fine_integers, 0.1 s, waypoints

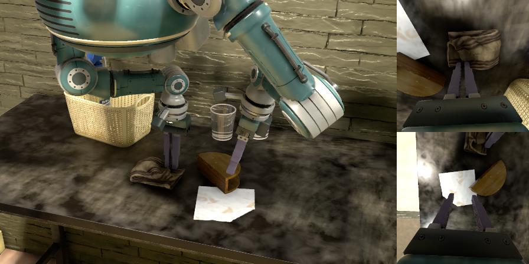R 212 -106 113, -5 28 -96, 91 41 7, 44. L 208 89 35, 1 6 -100, -41 91 5, 8. Camera -572 -690 682, 67 59 -45, 67 -74 1
21189,-10602,11334,-15813,-24668,-3052,4423,20752,8890,3458,-6540,30520,878,754

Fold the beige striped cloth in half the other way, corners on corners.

21190,-10598,11334,-15812,-24667,-3052,4423,20717,8897,3420,-6550,30522,932,454
